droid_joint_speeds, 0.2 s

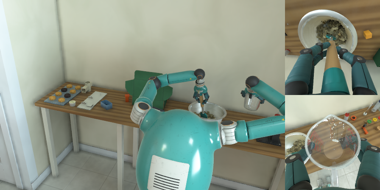R joints 100 105 -48 127 -99 86 -25, 484 -365 322, 68 -19 -71, -27 -96 0, 94, tips 0 -56 146, 12 57 147, -12 54 147. L joints 113 34 -60 88 -97 93 161, 530 -54 210, 27 -15 -95, 12 98 -12, 11, tips 0 15 145, 12 -13 146, -12 -13 145. Torso joints 432. Base. Camera -1079 -153 1027, 85 28 -45, 33 -94 3

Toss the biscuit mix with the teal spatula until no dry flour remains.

[0.00, 0.00, 0.00, 0.00, 0.00, 0.01, 0.00, 0.37, 0.000, 0.000, 0.000, 0.000, 0.000, 0.000, 0.000, 0.000, 0.000, 0.13, -0.17, -0.01, -0.38, -0.04, -0.05, -0.19, 1.00, 0.000, 0.000, 0.000, 0.000, 0.000, 0.000, 0.000, 0.000, 0.000, 0.000, 0.000, 0.000, 0.00]
